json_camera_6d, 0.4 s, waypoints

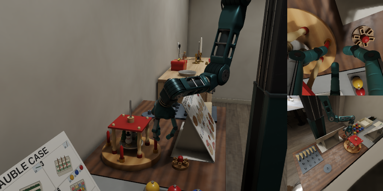R 76 171 1105, -5 94 32, 39 32 -86, 38, tips 0 -27 152, 24 14 152, -23 13 152. Base. Camera 612, -1 -96 -29
{"arm": {"position": [0.076, 0.171, 1.105], "rotation": [0.918, -0.086, 0.388, 0.394, 0.316, -0.863], "gripper": 0.038, "thumb": [0.000, -0.027, 0.152], "index": [0.024, 0.014, 0.152], "middle": [-0.023, 0.013, 0.152]}, "base": [0.000, 0.000, 0.000]}

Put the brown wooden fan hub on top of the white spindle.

{"arm": {"position": [0.127, 0.203, 1.073], "rotation": [0.630, -0.221, 0.744, 0.776, 0.191, -0.601], "gripper": 0.037, "thumb": [0.000, -0.027, 0.152], "index": [0.023, 0.013, 0.152], "middle": [-0.023, 0.014, 0.152]}, "base": [0.000, 0.000, 0.000]}
